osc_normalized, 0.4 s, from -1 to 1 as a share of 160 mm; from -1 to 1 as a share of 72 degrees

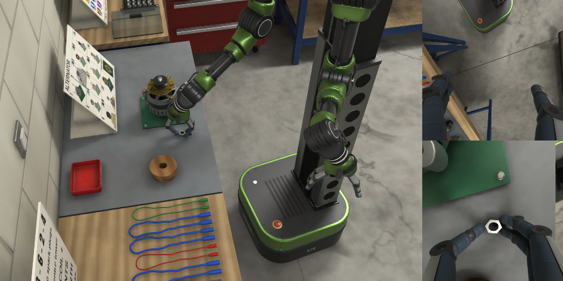R 512 -114 16, -3 1 -100, -93 35 3, 24, tips 0 -22 144, 12 21 146, -12 19 146. L 199 481 256, 0 0 -100, -81 59 0, 126, tips 0 75 145, 12 -74 147, -12 -74 147. Base. Camera 798 1129 1439, -20 -62 -76, -94 34 -3

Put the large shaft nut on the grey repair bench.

[-0.002, 0.000, 0.083, 0.000, 0.000, 0.000, -0.10, 0.000, -0.181, 0.007, 0.000, 0.121, 0.000, 0.000, 0.133, 0.000, -0.002, 0.000, 0.000, 0.000, 0.000, 0.000, -1.00, 0.000, 0.000, 0.000, 0.000, 0.000, 0.000, 0.000, 0.000, 0.000, 0.000, 0.000, 0.000]
